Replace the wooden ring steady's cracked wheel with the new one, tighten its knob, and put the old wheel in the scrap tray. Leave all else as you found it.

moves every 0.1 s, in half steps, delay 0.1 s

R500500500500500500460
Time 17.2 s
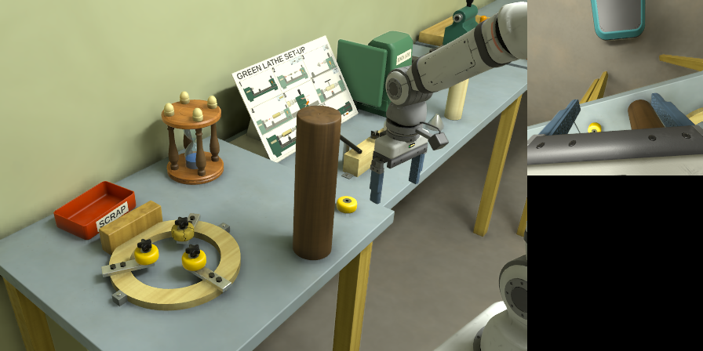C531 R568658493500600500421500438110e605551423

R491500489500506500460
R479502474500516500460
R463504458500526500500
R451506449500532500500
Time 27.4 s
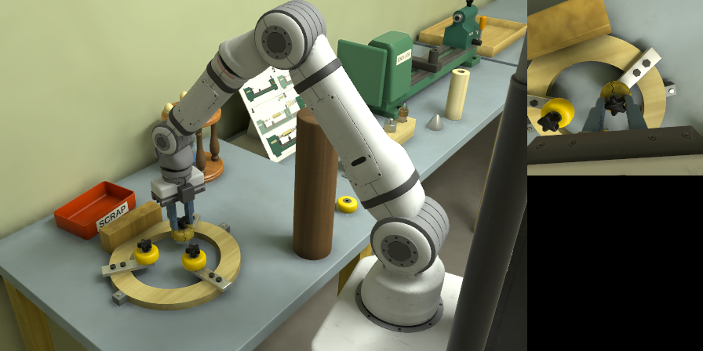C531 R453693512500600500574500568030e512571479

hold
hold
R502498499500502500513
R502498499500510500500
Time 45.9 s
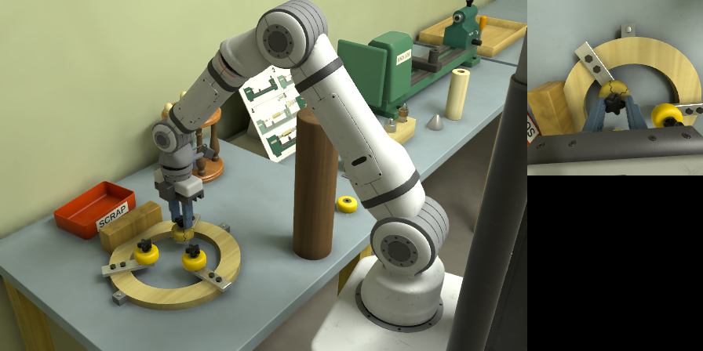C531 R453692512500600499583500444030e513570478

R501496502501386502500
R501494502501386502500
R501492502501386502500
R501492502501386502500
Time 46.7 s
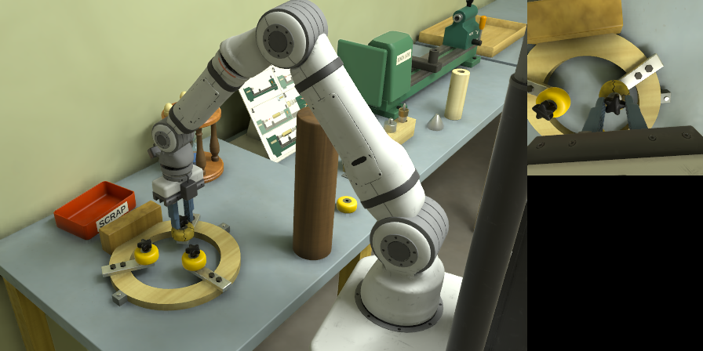C531 R454692513500600500566500575030e513570478

hold
R500490500498502501513
R500490500498510501500
R500490500498548501500
R503498497500590500500
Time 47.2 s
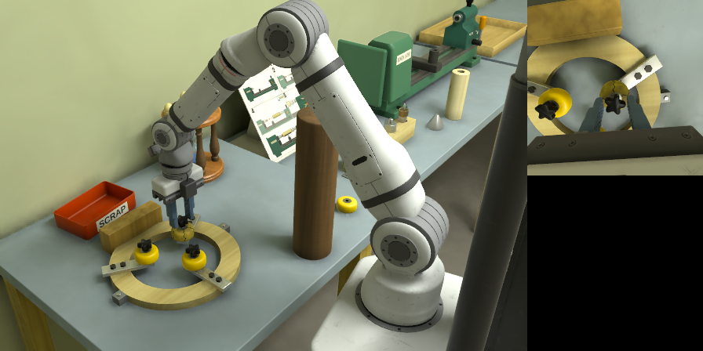C531 R453690513500600500577500564043e513570478

R502504499500610500500
R500504497500612500500
R502502499500612500500
R500500500500614500500
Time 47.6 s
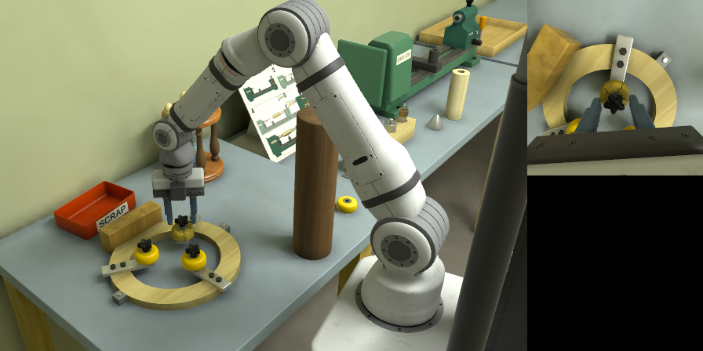C531 R454691512500600500599500488043e513570478

R500500500500614500500
R500500500500614500500
R499502498498612501500
R499502498498612501500
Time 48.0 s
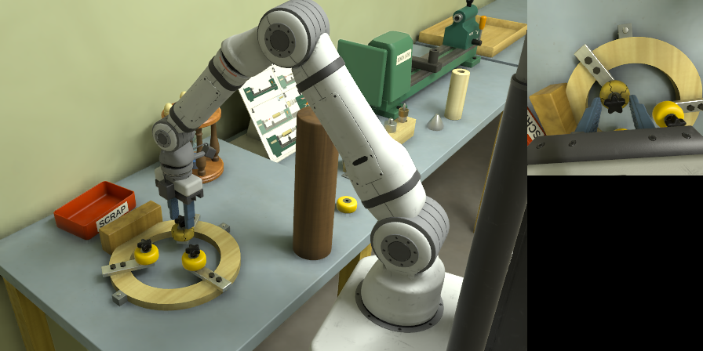C531 R453691512500600500565500424043e513570478

R500500500499614498500
R501500502499614498500
R500500500500612500500
R502500499500612500500
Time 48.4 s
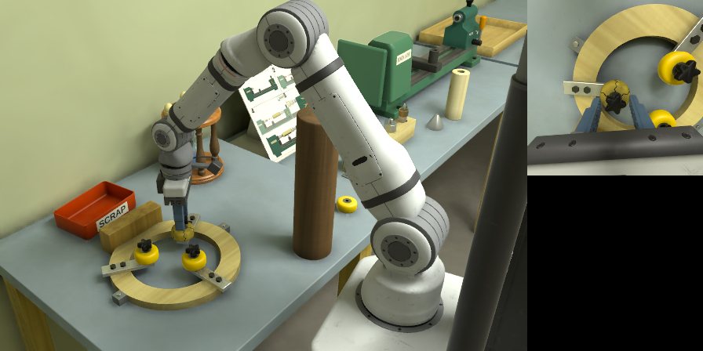C531 R453691513500600500488500401043e513570478

R502500499500614500500
R500502500500614500500
R500502500500612500500
R500500500500612500500
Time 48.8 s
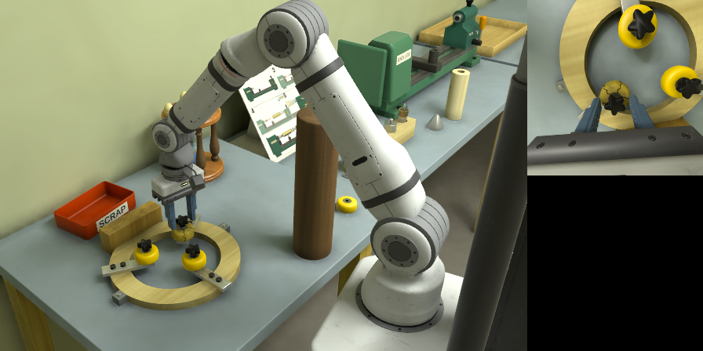C531 R453692512500600500418500443043e513570478

R500500500500614500500
R500500500498614501500
R502500499498614501500
R502500499500612500500
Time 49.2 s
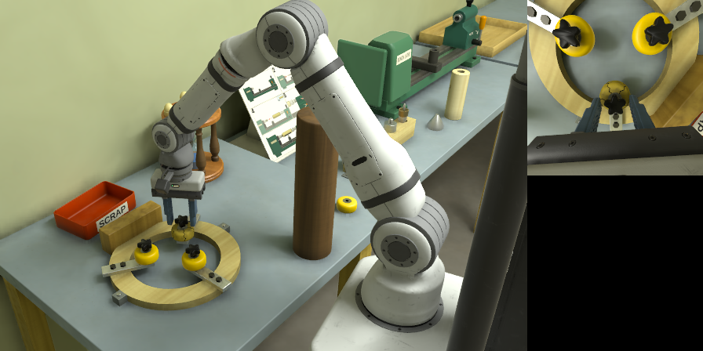C531 R453692512500600500403500523043e513570478

R500500500500612500500
R500500500500614500500
R500500500500614500500
R500500500500610500500
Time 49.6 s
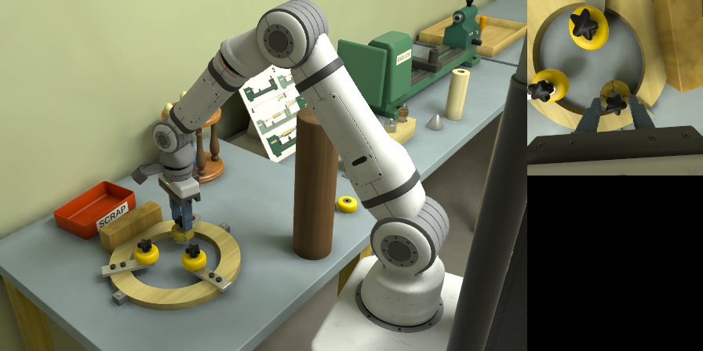C531 R453692512500600500452500587043e513570478

R499500498500590500500
R500500500500566500460
R500500500500538500460
R502500499500512500460
